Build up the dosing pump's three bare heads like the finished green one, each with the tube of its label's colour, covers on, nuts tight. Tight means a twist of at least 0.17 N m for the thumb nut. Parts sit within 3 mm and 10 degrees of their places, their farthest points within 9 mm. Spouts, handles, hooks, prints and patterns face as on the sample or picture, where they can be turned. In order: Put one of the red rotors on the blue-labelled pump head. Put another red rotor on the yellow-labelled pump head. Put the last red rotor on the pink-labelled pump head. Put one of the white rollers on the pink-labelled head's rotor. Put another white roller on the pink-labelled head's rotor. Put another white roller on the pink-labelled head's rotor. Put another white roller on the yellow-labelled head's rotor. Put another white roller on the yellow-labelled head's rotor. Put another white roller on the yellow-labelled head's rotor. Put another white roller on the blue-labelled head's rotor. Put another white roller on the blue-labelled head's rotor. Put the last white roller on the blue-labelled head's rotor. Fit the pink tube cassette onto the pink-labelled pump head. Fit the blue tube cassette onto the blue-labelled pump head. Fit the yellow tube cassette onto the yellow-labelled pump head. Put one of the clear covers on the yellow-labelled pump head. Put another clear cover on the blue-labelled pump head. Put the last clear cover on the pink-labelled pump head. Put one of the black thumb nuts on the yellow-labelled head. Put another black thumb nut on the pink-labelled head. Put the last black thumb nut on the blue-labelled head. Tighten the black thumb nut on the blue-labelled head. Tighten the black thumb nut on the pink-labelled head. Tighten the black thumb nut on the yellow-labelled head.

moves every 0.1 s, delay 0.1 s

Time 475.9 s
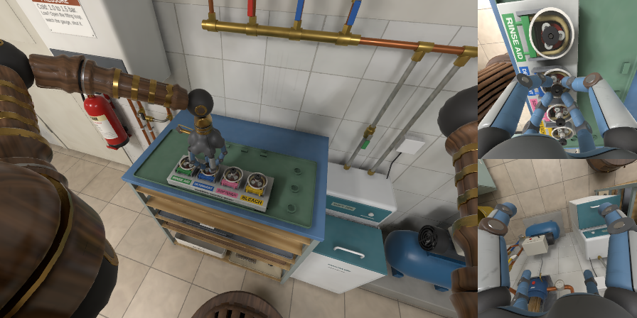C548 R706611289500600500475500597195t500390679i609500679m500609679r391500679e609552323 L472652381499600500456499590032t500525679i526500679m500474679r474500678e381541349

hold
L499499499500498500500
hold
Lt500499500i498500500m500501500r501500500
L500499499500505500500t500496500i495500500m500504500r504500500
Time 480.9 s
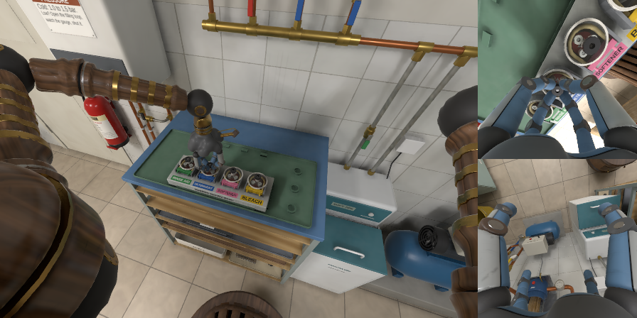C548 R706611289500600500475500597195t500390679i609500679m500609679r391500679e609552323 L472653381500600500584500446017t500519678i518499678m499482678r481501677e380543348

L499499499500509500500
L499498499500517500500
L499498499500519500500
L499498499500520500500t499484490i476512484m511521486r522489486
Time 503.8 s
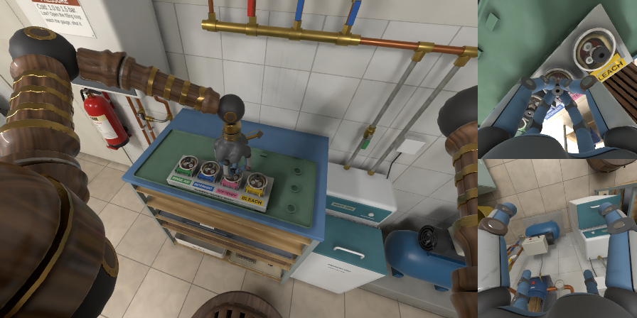C548 R706611288500600500475500597195t500390679i609500679m500609679r391500679e609552323 L495652372500600500591500459017t500519678i518499678m500483679r482500678e400541360

L500499498500548500500
L500499498500548500500
L500498497500548500500
L500498497499548500500i475502484
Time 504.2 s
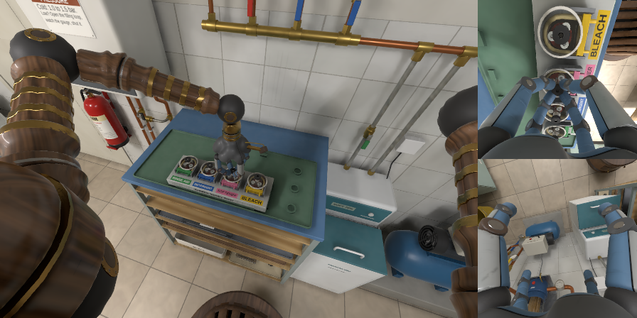C548 R706611288500600500475500597195t500390679i609500679m500609679r391500679e609552323 L495652373500600501541501409017t500519678i518499678m500483679r481500678e399542360

L500499497499548500500
L500499497500548500500
L499498497500548500500
L499499498500548500500
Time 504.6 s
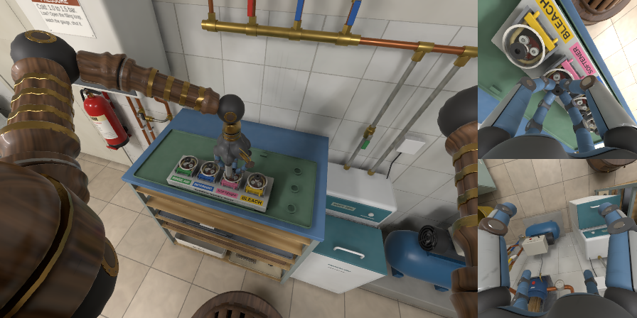C548 R706611288500600500475500597195t500390679i609500679m500609679r391500679e609552323 L496652372500600500470500405017t500519678i518499678m500482679r481500678e399543360

L499499498500548500500
L499498498500548501500
L499499498500543501500
L499499498500525500500
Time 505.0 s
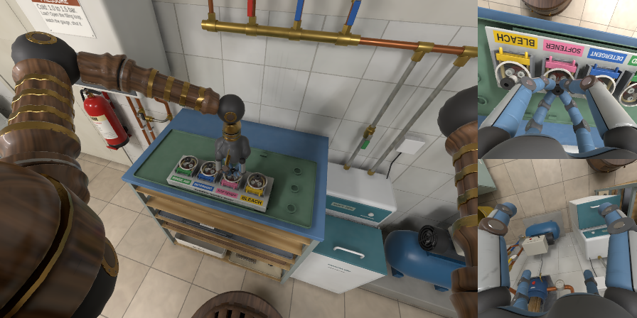C548 R706611288500600500475500597195t500390679i609500679m500609679r391500679e609552323 L496652372500600500414500448017t500519678i518500678m500483679r481500678e399543360

L499498498500508500500
Li475503484m502526483
hold
Lt500488494i482502490m501519489r516500491
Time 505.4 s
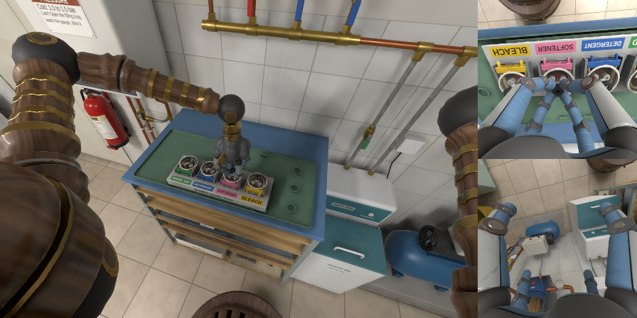C548 R706611288500600500475500597195t500390679i609500679m500609679r391500679e609552323 L496652372500600500408500461017t500519678i518500678m500483679r481500678e399543360

L499499498500497500500t500496498i495500497m500506497r505500497
L499499498500492500500t500501500i500499500m500499500r499500500
L498499498500483500500i501500500m500499500r499500500
L499499498500474500500t500502500i502500500m500498500r499500500
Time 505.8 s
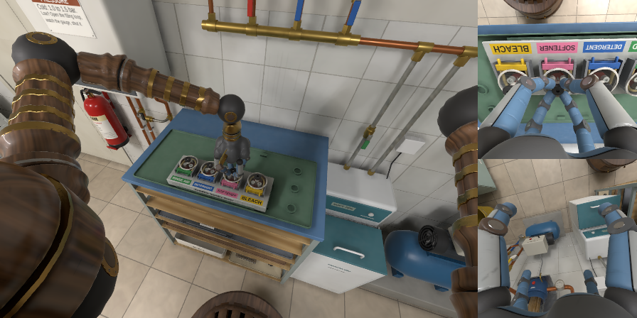C548 R706611288500600500475500597195t500390679i609500679m500609679r391500679e609552323 L496652372500600500411500454020t500521679i519500678m500481679r479499678e399543360

L499499499500464500500t500502499i502500499m500498499r499501499
L499499499500457500500t500504499i504500499m499497499r497501499
L499500499500454500500t500503500m499497499
L499500499500453500500r497501499
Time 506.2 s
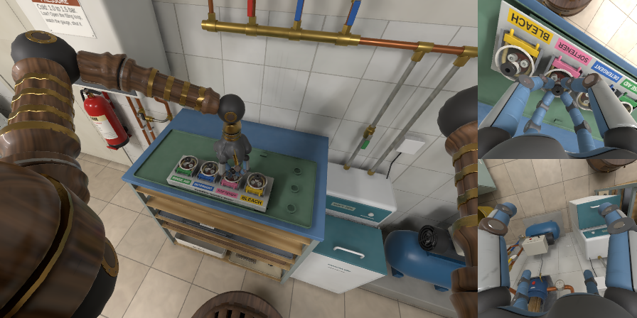C548 R706611289500600500475500597195t500390679i609500679m500609679r391500679e609552323 L496652372500600500450500414027t500524678i522500677m500478679r477500678e399543360

L499499499500453500500i502500501m500497500r499500500
L499499499500454500500r500500501
L499499499500454500500i502500501r500500501
L499499499500453499500
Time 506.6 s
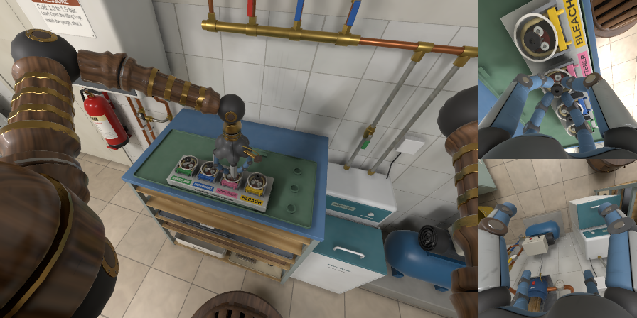C548 R706611289500600500475500597195t500390679i609500679m500609679r391500679e609552323 L495652372499600500518500402031t500525679i524500678m500475678r475500678e399542360

L500500499500453499500
L500500499500454500500t500501500
L499499499500454500500r499500500
L499499499501454500500
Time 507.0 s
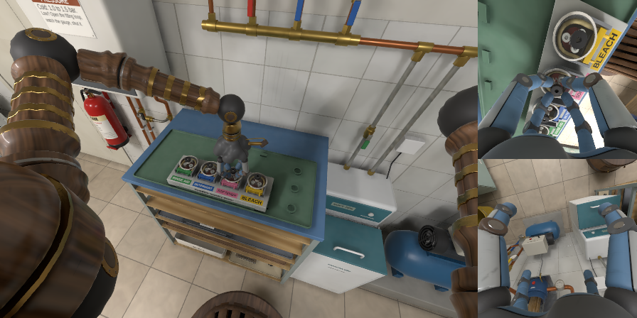C548 R706611289500600500475500597195t500390679i609500679m500609679r391500679e609552323 L496652372500600500577500437032t500526679i525500678m500474678r475500678e400542360

L499499499500453500500
L500499499500453500500
L500499499500454500500
L500499499500454500500
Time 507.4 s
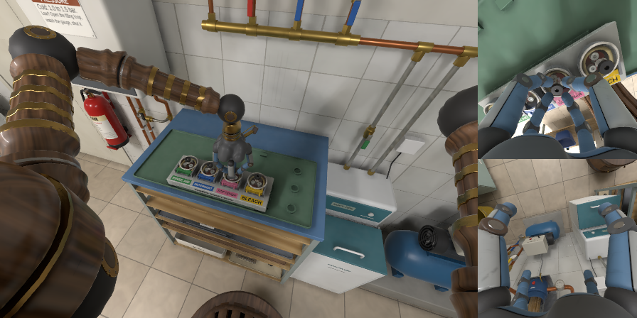C548 R706611289500600500475500597195t500390679i609500679m500609679r391500679e609552323 L496652372500600500600500503032t500526679i525500678m500474678r474500678e400541360

L499499499500453500500
L499499499500453500500
L499500499501454500500
L500500499501454500500
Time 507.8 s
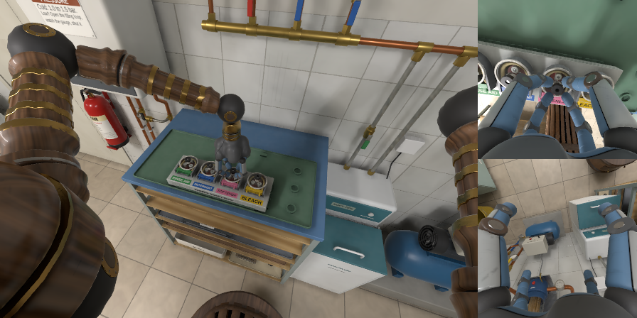C548 R706611289500600500475500597195t500390679i609500679m500609679r391500679e609552323 L495652372500600500574500567032t500526679i525500678m500474678r474500678e400539360

L500499499500454500500
L499499499500454500500
L499500499500453500500
L499500499500453500500
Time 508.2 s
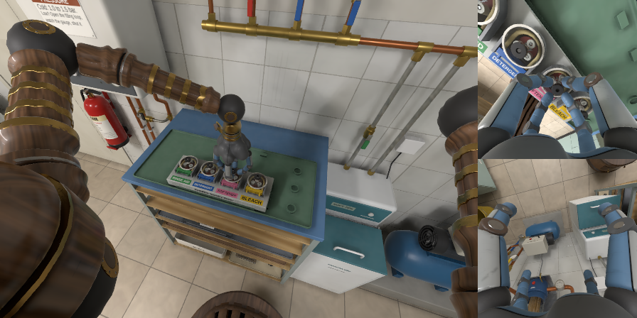C548 R706611289500600500475500597195t500390679i609500679m500609679r391500679e609552323 L495652372500600500514500599032t500526679i525500678m500474678r474500678e401538360

L499499499500454500500
L499499499500454500500
L499499499500453500500
L500499499500453500500
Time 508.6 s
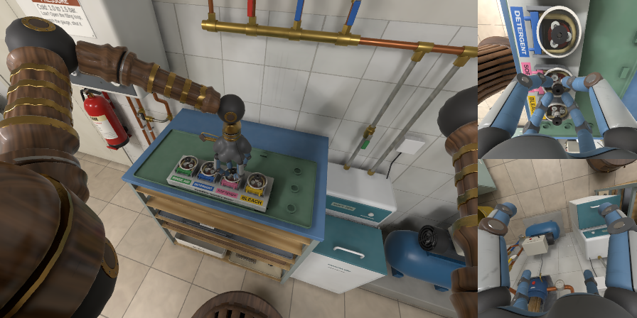C548 R706611289500600500475500597195t500390679i609500679m500609679r391500679e609552323 L495652372500600500446500584032t500526679i525500678m500474678r474500678e402537360

L500499499500454500500
L500500499500460500500e500502501
L499500499500477500500
L499499499
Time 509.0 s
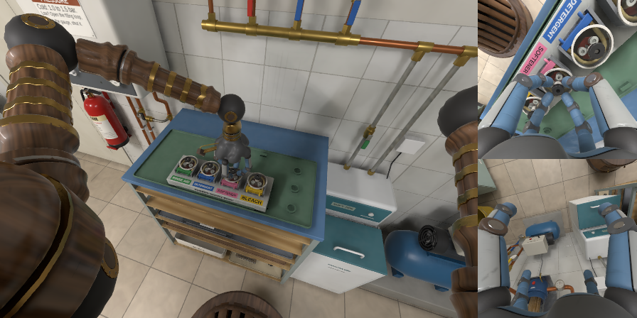C548 R706611289500600500475500597195t500390679i609500679m500609679r391500679e609552323 L495652372500600500407500536032t500526679i525500678m500474678r474500678e402535360

hold
hold
L500500499500506500500t500497500i497500500m500503500r503500500
L499500499500513500500t500495500i496500500m500504500r504500500
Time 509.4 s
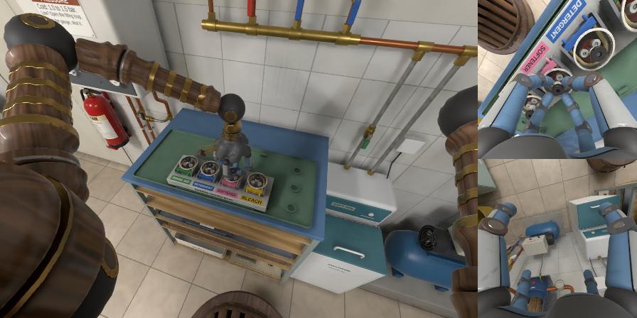C548 R706610289500600500475500597195t500390679i609500679m500609679r391500679e609552323 L495652372500600500407500536032t500526679i525500678m500474678r474500678e402535360

L499499499500527500500i496500500m500504500
L499499499500541499500t500495500i495500500m500504500r504500500
L499500499500547499500t500498500i495500500m500504500r504500500
L500500499500548500500t500500499i495500500m500505500r501500500
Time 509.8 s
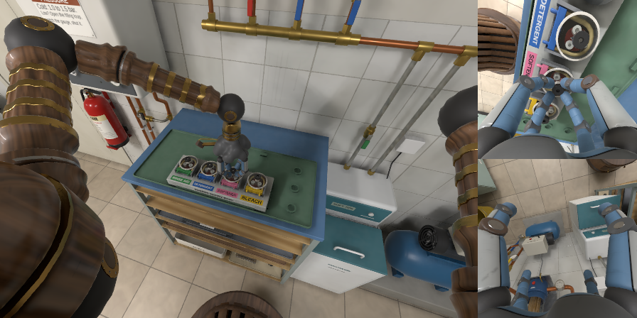C548 R706610289500600500475500597195t500390679i609500679m500609679r391500679e609552323 L495652372500600500433500574023t500521679i521500679m500479679r478500679e401536360

L500499499501548500500t500501499i498500500m500505500r499500500
L500499499501548500500t500499499m500501499r501499499
L499500500500548500500t500491497i489501494m501508495r511500495
L500500500500548500500t500485493i479502488m501517489r520500489
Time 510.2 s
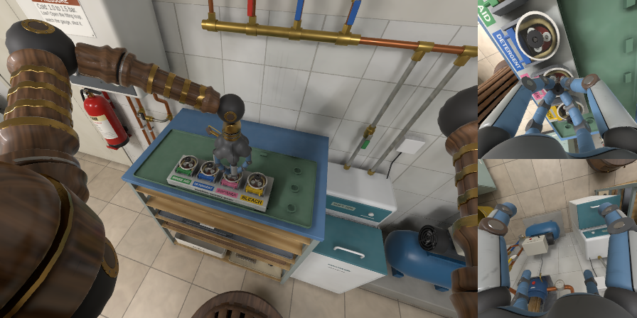C548 R706610289500600500475500597195t500390679i609500679m500609679r391500679e609552323 L495652372500600500500500600021t500522679i519499680m499481679r479500679e401538360

L500499499500548500500t500481490i473502482m501525484r526500485
L500499499500548500500r524501486
L500499499500548500500
L500499499500548499500
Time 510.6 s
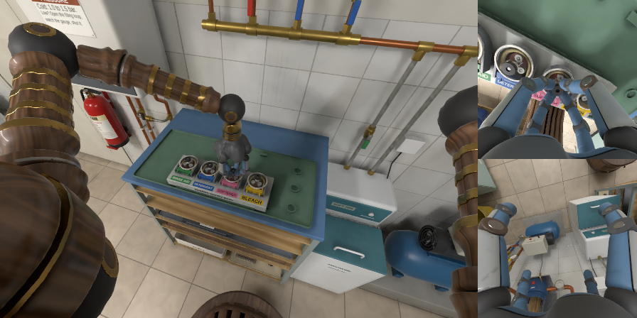C548 R706610289500600500475500597195t500390679i609500679m500609679r391500679e609552323 L495652372499600500566500575017t500519678i518499679m500482678r481499678e401539360

L500499499500548499500
L500499498500548500500
L500499498500548500500
L500499498500548500500
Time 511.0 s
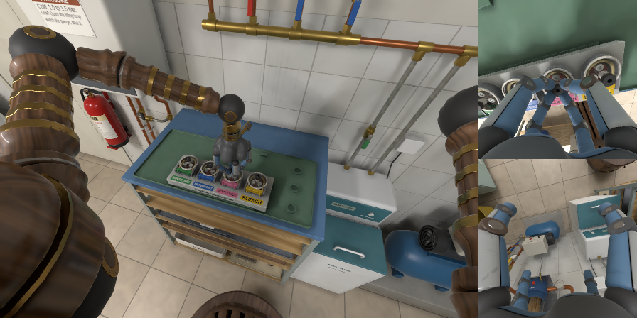C548 R706610289500600500475500597195t500390679i609500679m500609679r391500679e609552323 L495652372500600500599500512017t500519678i518499679m500482678r482499678e400540360

L500499498500548500500
L500499498500548500500
L500499498500548500500i474503483
L500499498500548500500
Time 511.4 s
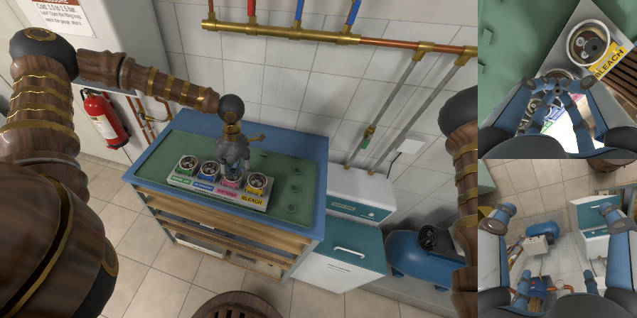C548 R706610288500600500475500597195t500390679i609500679m500609679r391500679e609552323 L495652373500600500582500443017t500519678i518499679m500482678r482499678e400541360

L500499498500548500500
L500499498500548500500
L500499498500548500500
L500499497500548500500
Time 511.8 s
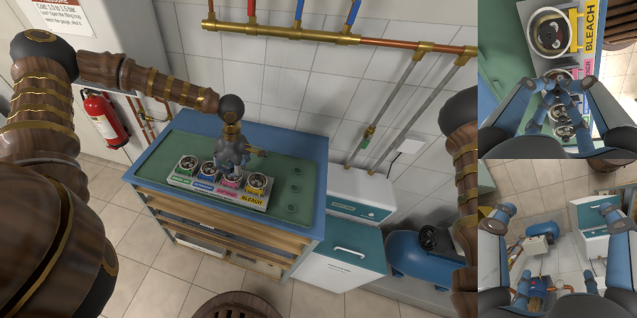C548 R706610288500600500475500597195t500390679i609500679m500609679r391500679e609552323 L495652373500600501523500403017t500519678i518499679m500482678r481499678e399542360

L500499497500548500500
L500499498500548500500
L499499498500548501500
L499499497500548501500
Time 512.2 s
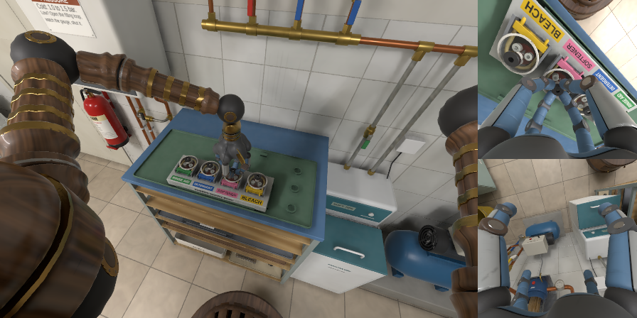C548 R706610288500600500475500597195t500390679i609500679m500609679r391500679e609552323 L496652373500600500453501412017t500519678i518499678m500482678r481499678e399543360

L499499498500547500500i473504483m502524485r523502486
L499499498499543500500
L499499498500526500500
hold
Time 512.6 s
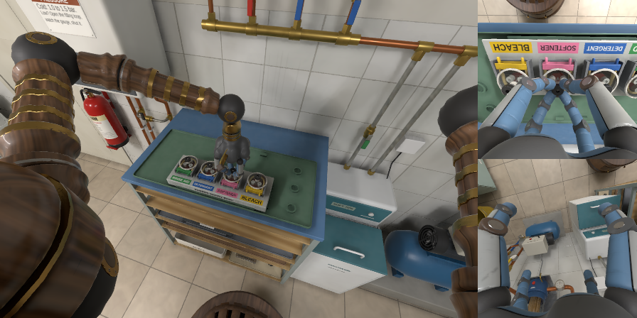C548 R706610288500600500475500597195t500390679i609500679m500609679r391500679e609552323 L496652372500600500409500459017t500519678i518499678m500483678r481499678e399543360

hold
Lt500484491i475503484m501523486r522502486
L499499498500497500500t500492496i487502493m501511494r511501494
L499499498500493500500t500501500i500500501m500500501r500500501
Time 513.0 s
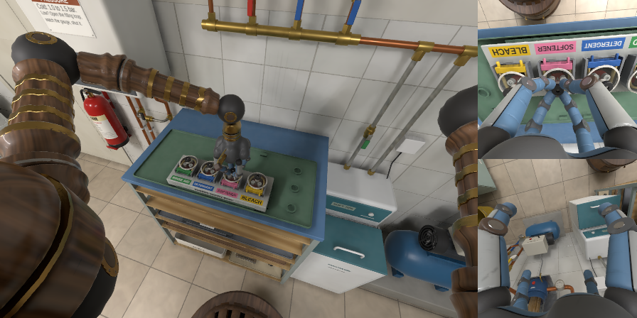C548 R706610288500600500475500597195t500390679i609500679m500609679r391500679e609552323 L496652373500600501408500461017t500519678i518499678m500482678r481499678e399543360

L499499498500484500500i501500500m500499500r499500500
L499499498499475500500t500501500i501500500m500499500r499500500
L499500498499465500500t500502500i502500499m500498499r499501499
L499500499500457500500t500503499i503500499m499497499r498501499
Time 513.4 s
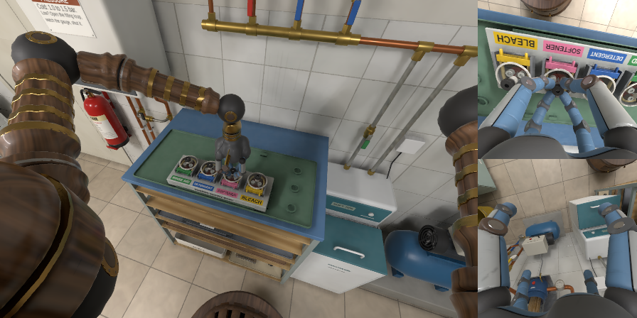C548 R706610289500600500475500597195t500390679i609500679m500609679r391500679e609552323 L496652372500600500423500437022t500521679i520500679m501480679r478498679e399543360

L499500499500454500500t500504500i504500500m499497499r497502499
L499499499500454500500t500502500i503500500m499497499r497502499
L499499499500453500500r499501500
L499499499500453500500i502500500m500498501
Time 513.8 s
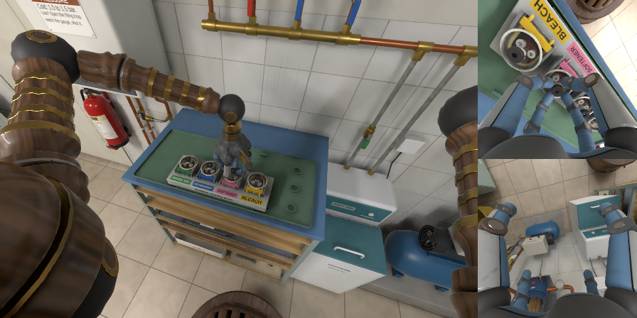C548 R706610289500600500475500597195t500390679i609500679m500609679r391500679e609552323 L496652372500600500481500402029t500525679i523500679m500477678r475500678e399542360

L499499499500454500500t500501500i502500500r500500501
L499499499501454500500r499500501
L499500499501453500500m500499500
L500500499500453500500
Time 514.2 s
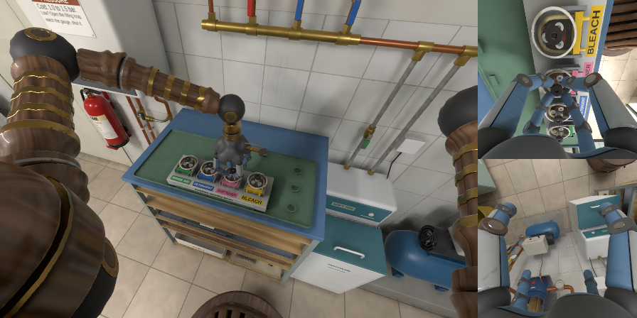C548 R706610289500600500475500597195t500390679i609500679m500609679r391500679e609552323 L495652372500600500549500413031t500526679i525500679m500475679r475500679e400541360

L500499500500454499500
L500499500500454499500
L499499499500454500500
L499499498500454500500
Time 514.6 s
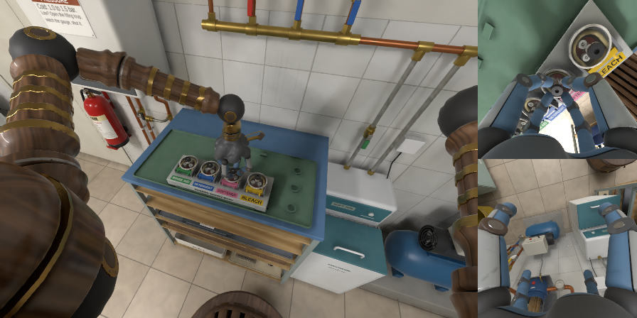C548 R706610289500600500475500597195t500390679i609500679m500609679r391500679e609552323 L496652372500600500594500466032t500526679i525500679m500474678r475500679e400541360

L499499499500453500500
L499499499500453500500
L500499499500454500500
L500500499500454500500
